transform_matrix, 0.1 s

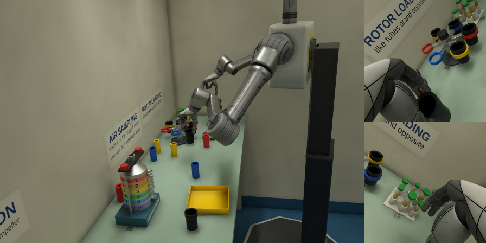R 599 -350 1052, -1 0 -100, 99 15 -1, 64, tips 12 11 134, 26 91 136, 7 91 136, -11 43 71. L 523 156 990, -1 0 -100, -94 34 1, 43, tips 14 -21 134, 26 -80 135, 7 -81 135, -12 -47 60. Base. Camera -153 1537 1589, 43 -84 -33, -90 -44 -8
right matrix: -0.149 0.989 -0.009 0.599 0.989 0.149 0.001 -0.350 0.002 -0.008 -1.000 1.052; gripper: 0.064; thumb: 0.012 0.011 0.134; index: 0.026 0.091 0.136; middle: 0.007 0.091 0.136; ring: -0.011 0.043 0.071
left matrix: -0.335 -0.942 -0.009 0.523 -0.942 0.335 0.004 0.156 0.000 0.010 -1.000 0.990; gripper: 0.043; thumb: 0.014 -0.021 0.134; index: 0.026 -0.080 0.135; middle: 0.007 -0.081 0.135; ring: -0.012 -0.047 0.060
base: 0.000 0.000 0.000

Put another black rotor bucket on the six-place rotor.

right matrix: -0.149 0.989 -0.008 0.599 0.989 0.149 0.003 -0.350 0.004 -0.008 -1.000 1.052; index: 0.026 0.090 0.136
left matrix: -0.327 -0.945 -0.002 0.569 -0.945 0.327 0.004 0.120 -0.003 0.003 -1.000 1.001; gripper: 0.028; thumb: 0.015 -0.038 0.130; index: 0.025 -0.071 0.134; middle: 0.007 -0.071 0.133
